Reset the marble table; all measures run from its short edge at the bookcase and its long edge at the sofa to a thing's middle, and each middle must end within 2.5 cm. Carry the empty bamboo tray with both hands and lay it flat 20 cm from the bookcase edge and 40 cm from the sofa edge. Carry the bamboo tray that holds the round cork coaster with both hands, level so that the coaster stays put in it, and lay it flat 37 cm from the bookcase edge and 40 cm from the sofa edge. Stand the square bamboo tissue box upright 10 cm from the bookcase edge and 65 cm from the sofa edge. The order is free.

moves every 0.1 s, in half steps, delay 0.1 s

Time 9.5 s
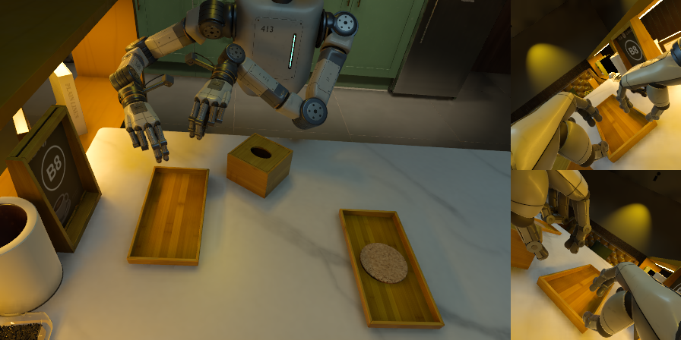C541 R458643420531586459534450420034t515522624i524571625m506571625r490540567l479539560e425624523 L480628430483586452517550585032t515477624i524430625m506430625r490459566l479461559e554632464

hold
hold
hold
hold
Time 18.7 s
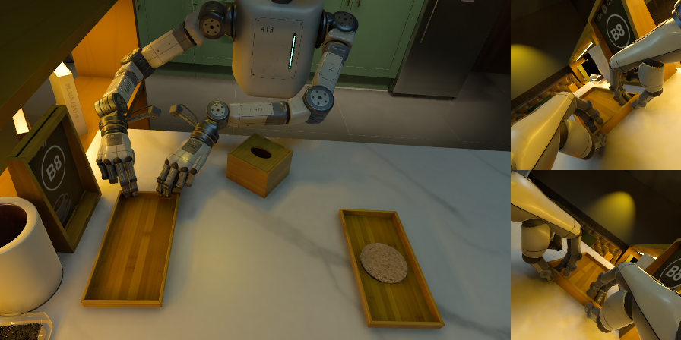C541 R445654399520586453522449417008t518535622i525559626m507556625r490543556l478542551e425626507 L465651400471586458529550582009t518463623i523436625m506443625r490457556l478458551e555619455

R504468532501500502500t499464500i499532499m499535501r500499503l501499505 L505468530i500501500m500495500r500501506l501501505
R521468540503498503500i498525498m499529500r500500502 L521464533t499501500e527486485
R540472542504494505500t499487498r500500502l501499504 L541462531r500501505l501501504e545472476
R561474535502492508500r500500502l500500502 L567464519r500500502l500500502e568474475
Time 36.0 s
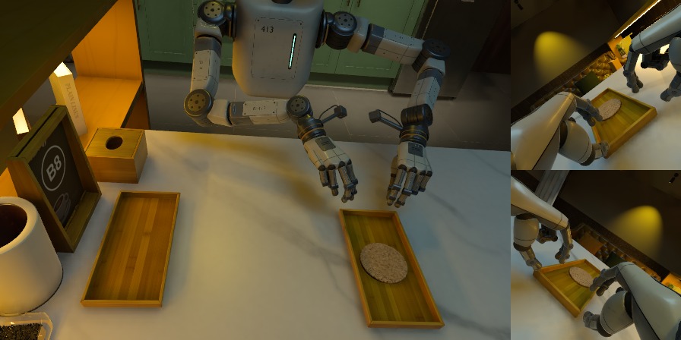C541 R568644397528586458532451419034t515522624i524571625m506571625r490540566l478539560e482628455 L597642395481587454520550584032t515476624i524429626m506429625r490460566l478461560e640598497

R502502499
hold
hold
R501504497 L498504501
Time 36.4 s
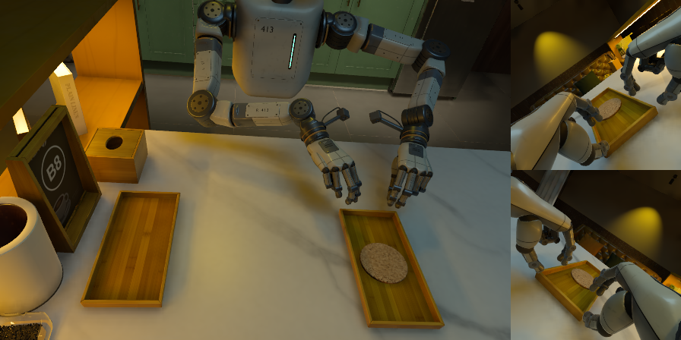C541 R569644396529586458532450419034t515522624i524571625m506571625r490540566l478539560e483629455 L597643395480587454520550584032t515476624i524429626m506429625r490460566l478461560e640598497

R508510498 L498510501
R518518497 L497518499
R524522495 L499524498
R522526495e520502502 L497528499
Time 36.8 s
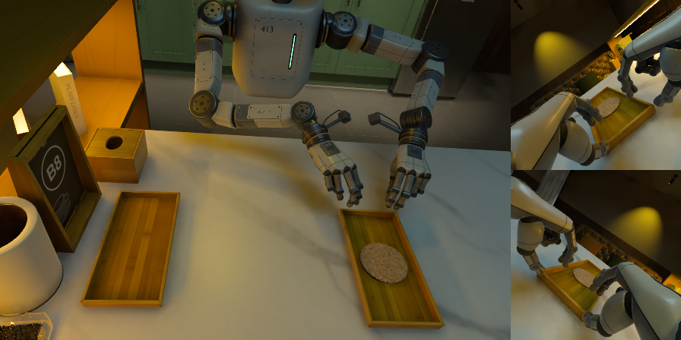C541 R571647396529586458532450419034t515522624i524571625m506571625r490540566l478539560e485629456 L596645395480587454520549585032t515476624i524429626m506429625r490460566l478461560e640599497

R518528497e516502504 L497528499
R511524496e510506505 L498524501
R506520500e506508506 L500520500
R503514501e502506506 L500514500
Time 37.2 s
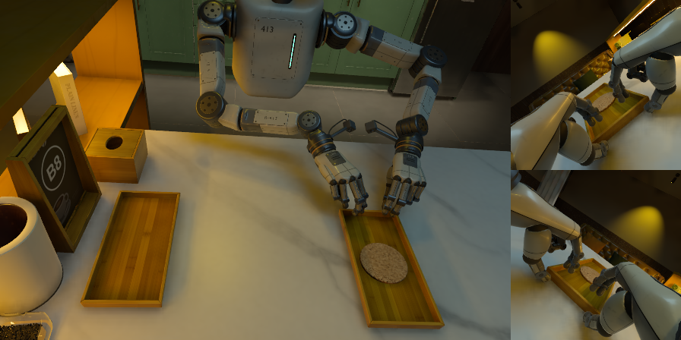C541 R575652395529586458532450419034t515522624i524571625m506571625r490540566l478539560e488630456 L596650394480587454520549585032t515476624i524429626m506429625r490460566l478461560e639603496

R500512500e499502504 L500512500
R499510498500502500500e499502503 Lt499503500
Rt500497501
Rt500496501 Lt499505501
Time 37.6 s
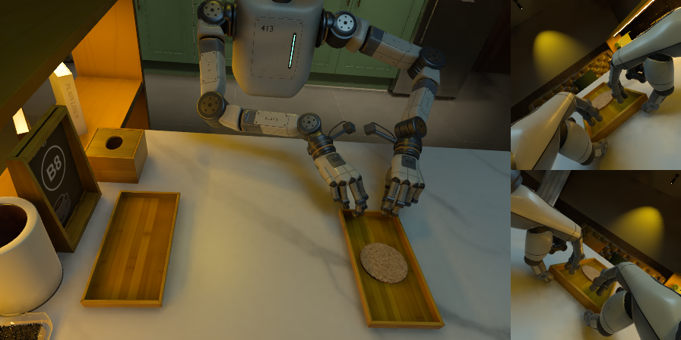C541 R575653395529586458531450419031t515525624i524571625m506571625r490540566l478539560e489630457 L596652395480586454520550584029t515474624i524429626m506429625r490460566l478461560e639603496

Rt500495501 L501508497t499506501
R499510498t500501501i500495500m500495500 L501510497t500500501i500507499m500505500
R499518498t500502501 L501516497t500499501i500507500
R499524498t500502501i500495500m500495500 L501524497t500498501i500506500m500505500
R497522497t500501501i500495500m500495500 Lt499500501i500505500m500505500
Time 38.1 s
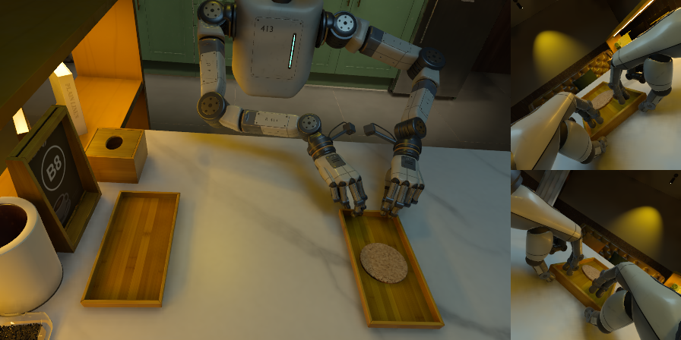C541 R576654395529586457531449419021t516531624i524567625m506567625r490540566l478539560e489631457 L596653395480586454520550584019t516469623i524435626m506434625r490460566l478461560e639604496

Rt499500501i500495500m500495500 Lt499501501i500506500m500505500
Rt499499501i500494500m500495500 Lt498502502i499502500m500505500
R499514496t499499501i500499500m500495500 Lt498502502m500505500
Rt498494502m500495500 Lt498502502i500499499m500505500
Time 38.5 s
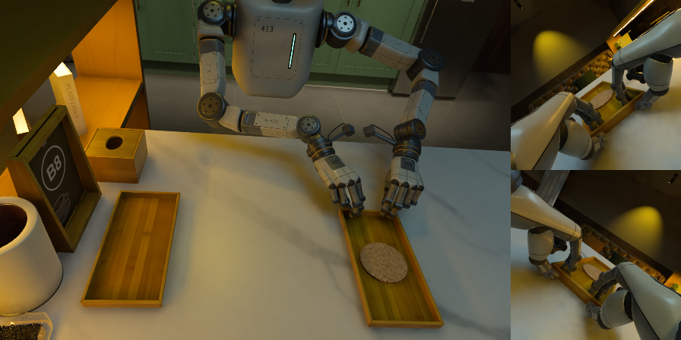C541 R575655395530586457531449420009t517537623i524562626m506561625r490540566l478539560e489631458 L596654395480586454520550584008t517463623i524439626m506440625r490460566l478461560e638605496

Rm500495500 Lt498506502m500505500
Rm500495500 L501512497t498506501m500505500
Rm500495500 Lt498504501m500501500
R497512497501500502500t499496501i500498499m500499499 Lt500489496i498508498m500506496r500500499l501500499
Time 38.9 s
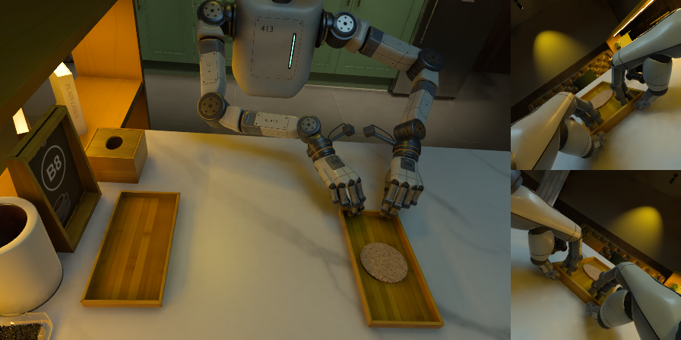C541 R576655395530585457531449420007t516537623i524563626m506555626r490540566l478539560e489631458 L596654395480586454520550584006t517462623i524438625m506444626r490460566l478461560e638605496

Rt500511496i499491497m499494496r500500498l501500498 Lt502475489i497515495m499513492r500500497l501500497
Rt502525488i498484494m499487492r500500497 Lt504467481i497520492m498519488
Rt503533481i497479491m499482489l501500497 Lt503468482r500500497l501500497
Rt503531483r500500497 Lr500500497
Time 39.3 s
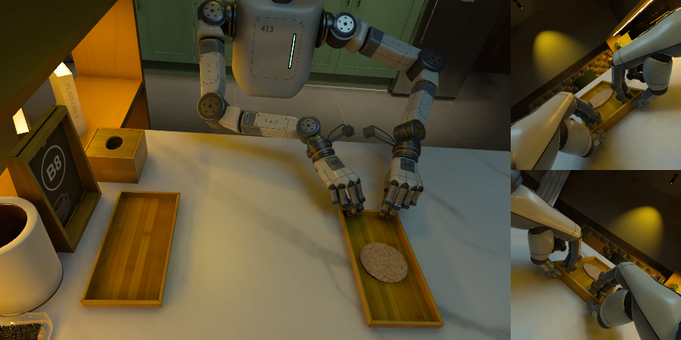C541 R575656395529586457531449420002t518540622i524560625m507553624r490540564l479539558e489632458 L596654395480586454520550584000t518458622i524440625m507445625r490460563l479461557e638605496

Rt502531483r500500497l501500497 Lr500500497l500500498
R499506498r500500497 L497504499r500500497l500500498
R499502498m500484491r500500497l500500498 L497500499500502500500
R499496498498500501500r500501497l500500498 L497494499497502499500r500499497l500499498
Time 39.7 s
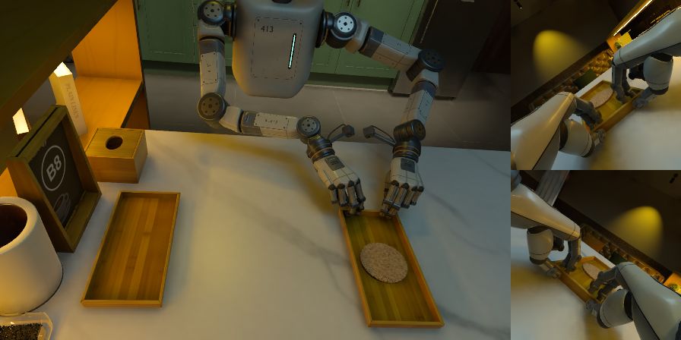C541 R575655395529586457531449419000t519541622i526560625m505552624r490540561l479539555e489631458 L596654395481586454520550585000t518458622i525440625m508445625r490460560l479461554e638605496

R500486500 L497484499
R501474502496498499500r500501498l500501498 L498474501496500501500
R501468502496498499500 L498468501494500502500r499499499l500499499
R503468501496500499500 L498468501494500500500
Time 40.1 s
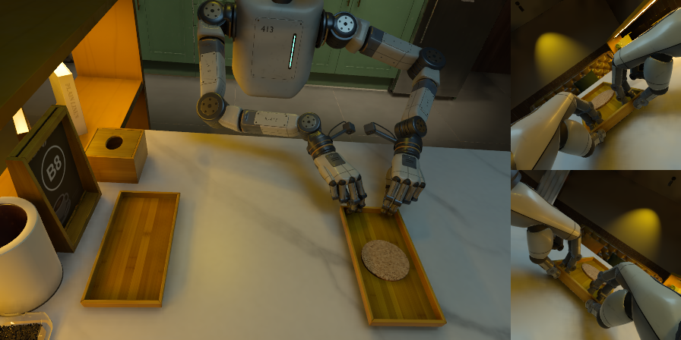C541 R575652395529585456531448420000t519541622i526560625m505552624r490541558l478540552e488631457 L596650394480585452520551583000t518458622i525440625m508445625r490459557l479460552e639604497

R503466501494500500500t500531482i494480491r500501499l500501499 L500468500
R503474501 L498474501496502499500r500499499l500499499
R501484502496498499500 L498484501
R501490502t500531483r500501499l500501499
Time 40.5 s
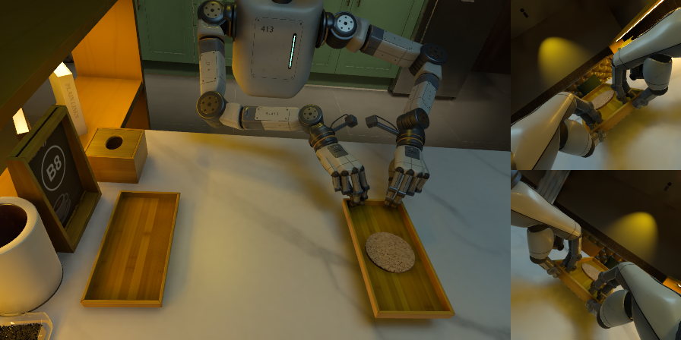C541 R575646395529584453531446422000t518541622i524560625m505552624r490542557l478541551e489629456 L596644394481584449520554582000t518458622i525440625m508445625r490458556l478458551e640601498

hold
R502500499 L500500500
R502500499
R500500500 L497500499
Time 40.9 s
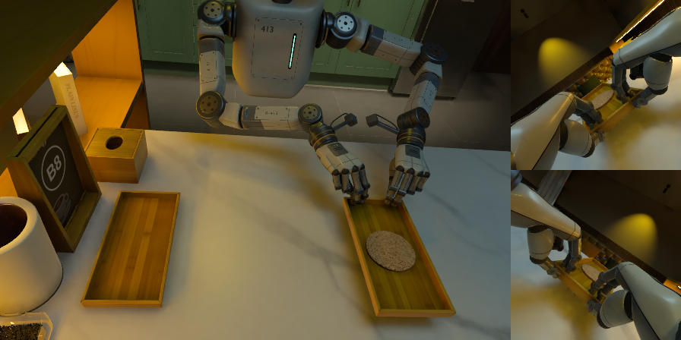C541 R575645395529583453531445422000t518541622i524560625m505552624r490542556l478542551e488629456 L596644395481584449520554582000t518458622i525440625m508445625r490458556l478458551e640601498

R490500501 L487500500
R475498501 L473498502e498504492
R457498503e455500497 L455500503
R442500503 L440500502
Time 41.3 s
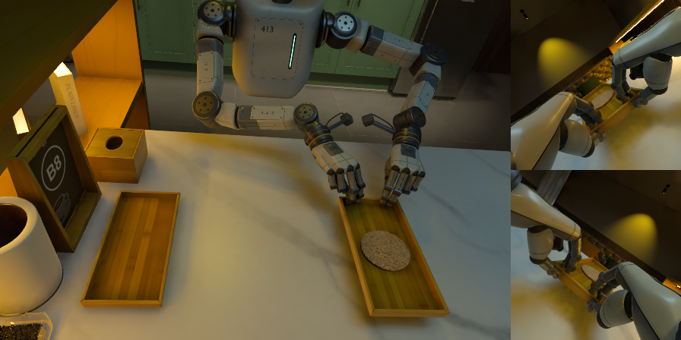C541 R571645395529583453531445422000t518541622i524560625m505552624r490542556l478542551e486630456 L592644395481584449520554582000t518458622i525440625m508445625r490458556l478458551e639601497

R432500502t499531483i496479491r499501500 L430500503
R426498504 L424500505
R424498505 L421500503t501470483r500499500
R424500505e426492517 L421502503
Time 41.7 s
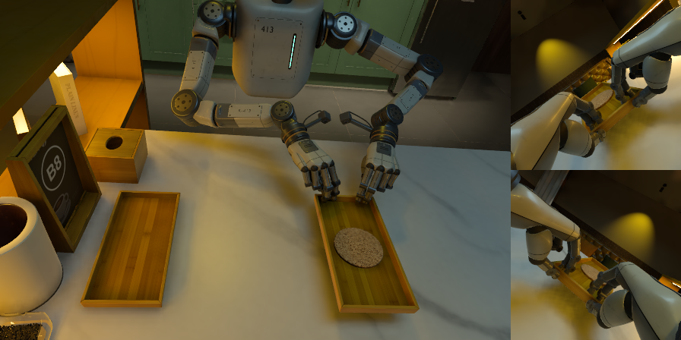C541 R556645396529583453530445422000t518541622i526560625m505552624r490543556l478542551e472631457 L577644395481584449520554582000t518458622i525440625m508445625r490458556l478458551e637607493

R426500504 L423502503
R426500506 L424500505
R425500507 L422500505
R426500506 L423502503e459530456
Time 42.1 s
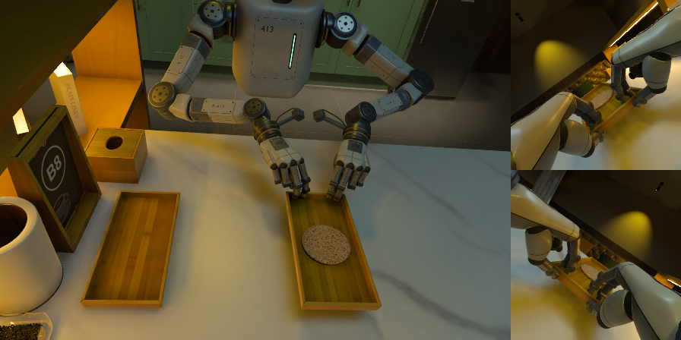C541 R539645397529583453530445422000t518541622i527560625m505552624r490543556l478542551e456629462 L560644396480584449520555582000t518458622i525440625m508445625r490457556l478458551e630616485

R426498504 L423502503
R426498504 L423500503
R425500507t498531483i493478490m499485491e435466535 L421500503
R426498506e440462535 L423500503499502498500
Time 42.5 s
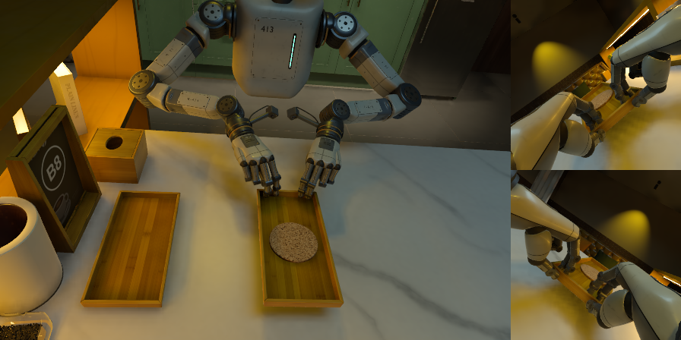C541 R523645397529583453530445422000t518541622i526560625m505552624r490543556l478542551e442625469 L544644397480584449519555581000t518458622i525440625m508445625r490457556l478458551e621623476

R426498504e445466540 L423502503
R426498504498498501500i497479491m498486492 L423502503
R426498504 L423502503500500500500
R426498504500498500500 L424500505
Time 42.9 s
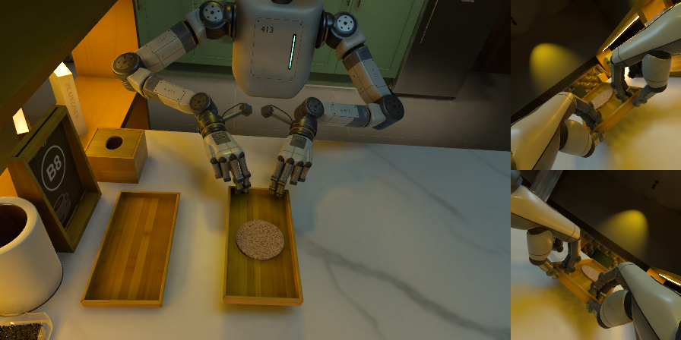C541 R506645398529583452531445422000t519540622i526560625m506552625r490543556l478542551e430618477 L527644398480584449520554582000t518458622i525440625m508446625r490457556l478458551e608628468

R428500505i493479490m499485491 L425502502e433508475
R433502506 L429504501
R447512506502496499500t496532482i491478489m499487491 L444512501502500499500
R464520507m498489493 L458520498
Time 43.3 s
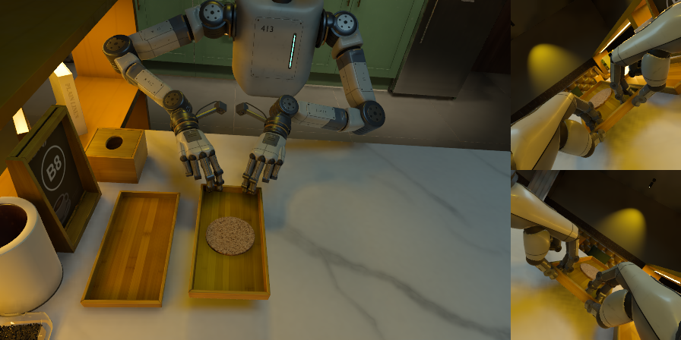C541 R490646398528584453530446422000t520539622i529559625m507551624r490543556l478542551e422610486 L512644399480584449520554582000t518458622i525440625m508446624r490457556l478458551e594631463

R482528503503498501500 L477528499504502499500
R494530500504498501500i496479490m499486492 L492530500504502499500
R500528500504498499500t498531483m501483489 L499528498504500501500
R500522500502500499500 L499522498
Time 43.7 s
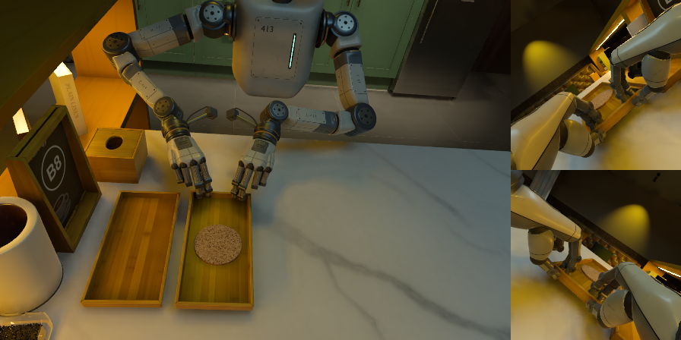C541 R487652399529585456531448420000t518540622i525560625m505552624r490543556l478542551e421609489 L508650399481586452520551584000t518458622i525440625m508446625r490457556l478458551e588633463

R503518501502500499500i494478489m499487492 L499516498
R503512501502498499500 L499512498502500499500
R501508502i497480491 L500510500
R500508500i503483493m499485491 L498510501
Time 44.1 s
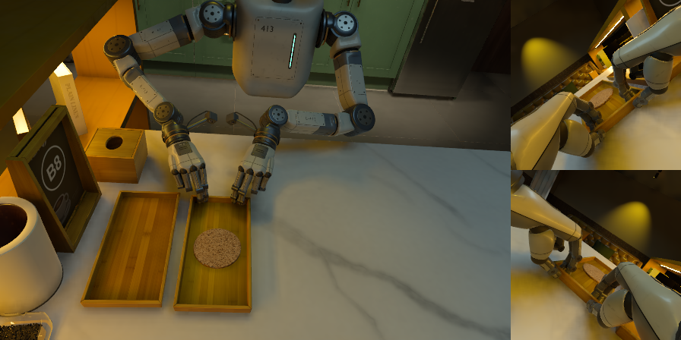C541 R487655399529585457531449420000t517541622i517558624m505552624r490543556l478542551e422611488 L508653399480586453520550584000t518458622i525440625m508445625r490457556l478458551e588634463

hold
Rt496530483i500481492m499486492
Rt495530483m498487493
hold
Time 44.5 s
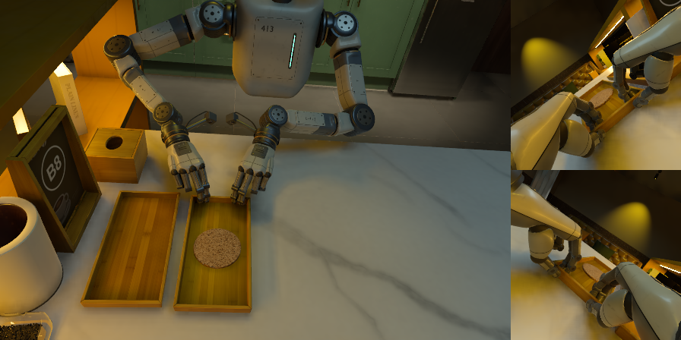C541 R486655399529585457531449420000t519541622i521558625m507552624r490543556l478542551e422611488 L508653399481586453520550584000t518458622i525440625m508445625r490457556l478458551e588634464

Rt498523489i499485494 Lt500477489i496514494m497514493
R500506500t499508497i500495498m504495498 L500508500t500492497i499505498m499505498
R500502500t501499500i500501500m503502501 L500504500t501501500i501499500m502499500
R502498499t500497500i500503500m502504501 L502502499t501503500i501497500m504497500
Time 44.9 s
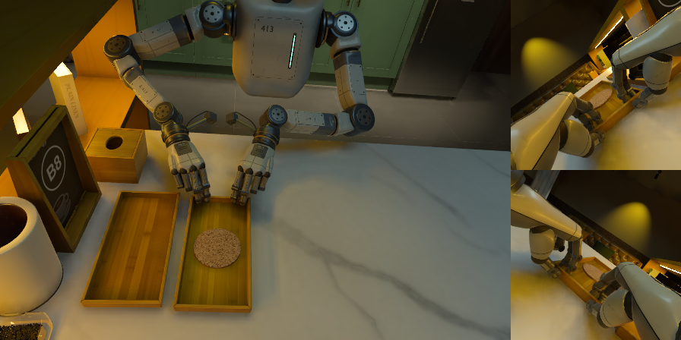C541 R487655399529585457531449420001t518540622i521560625m504552624r490543556l478542551e422611488 L507653399480586453520550584002t518459622i524439625m505445625r490457556l478458551e588634464

R503494501t500495500i500504500m500505500 L500496500t500505500i501496500m502495500
R499486504t498481501i500517500m501518499r500498504l501498503 L499488504t498521501i500484499m501482499r500502503l501502502e504492492
R497478509t498474502i501524500m501525501r500499503l500499503 L501478510t498531502i499476500m499475500r500503504l500501502
R498470521t498480502i502515500m501521501r500498506l501498505 L502470520t498522501i499485500m498481500r500502506l501502506
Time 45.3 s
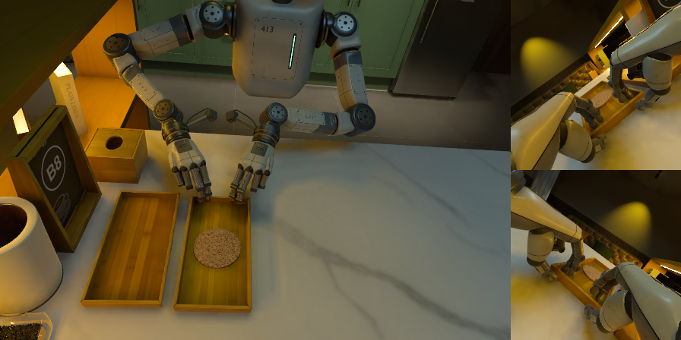C541 R487653400530586457531449420027t517527623i521572626m505566625r490542558l478541552e421610489 L507651399480586454520550584028t517472623i525427625m508431625r490459558l478459552e588634463

R496464535r500500504l500499503 L501464535i499496500l500501504
R488458550t499497500m501503500r500500504 L503456549t499502500
R481450560i501499500m501501500r500500502l500500502 L506450559r500500502l500500502
R472442565r500500502 L509442564499502498500r500500502
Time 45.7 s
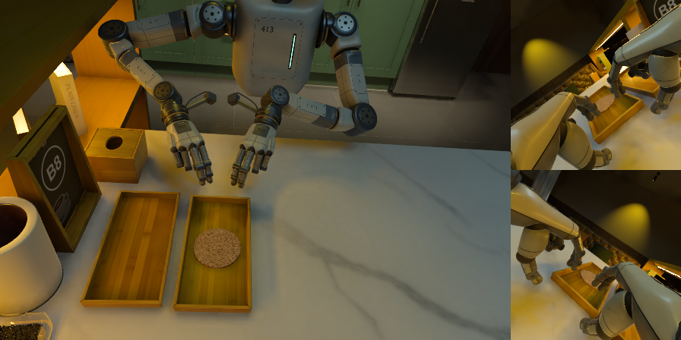C541 R486646407529586457531449420055t516512625i523582625m506581626r490541563l478540556e418603494 L508643407480586454519550584056t516489624i524418625m506418625r490460563l478460556e589633462

R464434566r500500502l501500502 L512434565r500500502e496486487
R463432562l501500502 L513432561r500500502l500500502e488480481
R463436557r500499501 L513434557
R472452544e514436567 L509450543l501500501
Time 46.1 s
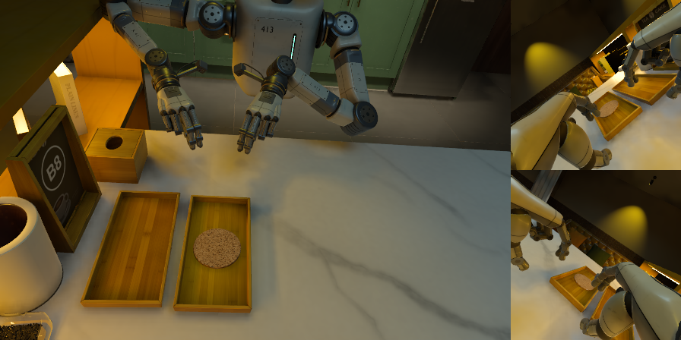C541 R477630422529585457531449420055t515512624i524582625m506582626r490541565l479539559e415583510 L511628422480586453520550584056t515489624i524418625m506418625r490460566l478461559e588631460

R482468529e512462546 L507468529501500497500m500501500
R491486513e507482521 L502484514
R497496503501498502500e502494506
hold
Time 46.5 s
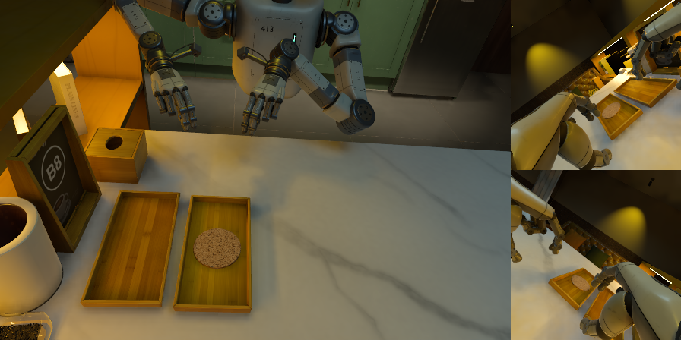C541 R474623428529585457531449420055t515512624i524582625m506582626r490540566l479539559e417574521 L512622428480586454520550584055t515489624i524418625m506418625r490460566l479461560e584628458

hold
hold
hold
hold
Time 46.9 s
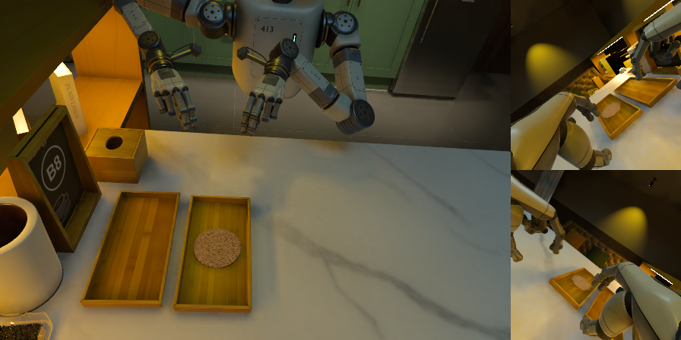C541 R474623428529586458532450420055t515512624i524582625m506582626r490540566l479539559e417574521 L512622428481587454520550584055t515489624i524418625m506418625r490460566l479461560e584628458

hold
hold
hold
hold
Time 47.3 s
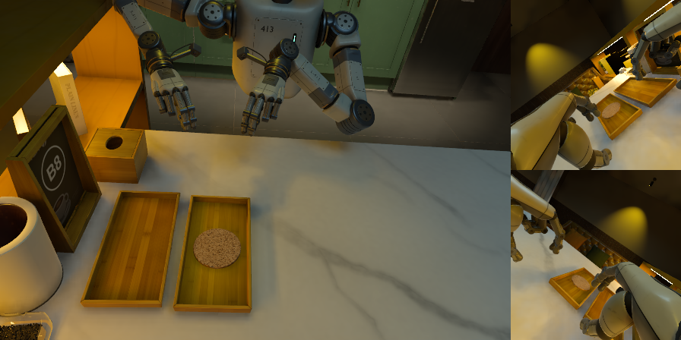C541 R474624427529586458532450420055t515512624i524582625m506582626r490540566l479539559e417574521 L512622428481587454520550584055t515489624i524418625m506418625r490460566l479461559e584628458

done
